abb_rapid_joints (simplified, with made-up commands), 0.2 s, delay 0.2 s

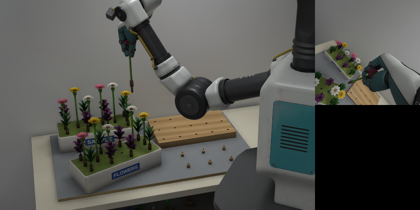R joints 61 2 86 -22 -112 17, 586 -313 395, -2 -6 -100, 83 -56 2, 0, tips 15 40 123, 24 53 125, 5 50 123, -10 42 56, -22 42 51. Torso joints 376. Base. Camera -162 1010 989, 40 -80 -46, -90 -43 -2
MoveAbsJ [60.6,2.2,85.7,-22.5,-111.5,17.1], v10, fine, tool0;
g_MoveTo 0.0;
Set_thumb [14.9,39.6,123.5];
Set_index [23.7,52.9,124.7];
Set_middle [5.5,49.7,123.4];
Set_ring [-9.9,42.3,56.0];
Set_little [-21.7,41.5,51.2];
Set_torso [375.6];
Set_base [0.0,0.0,0.0];

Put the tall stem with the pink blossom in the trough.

MoveAbsJ [58.1,-5.7,88.3,-24.4,-110.0,12.6], v200, fine, tool0;
Set_thumb [16.0,47.2,120.4];
Set_index [22.5,48.8,123.8];
Set_middle [5.5,49.1,123.2];
Set_ring [-10.0,42.6,55.7];
Set_little [-21.0,40.7,52.0];
